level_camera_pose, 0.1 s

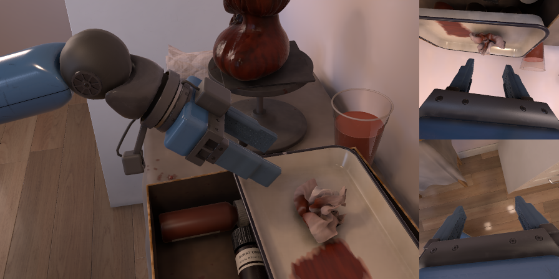R -328 394 92, 49 87 -4, 8 -10 -99, 94. L 47 381 487, 82 58 -3, 3 0 100, 56. Camera 540, -3 59 81, 100 5 0
R418599273549587496508490401094 L512595372582558497503500600056

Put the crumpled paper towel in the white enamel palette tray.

L504588373
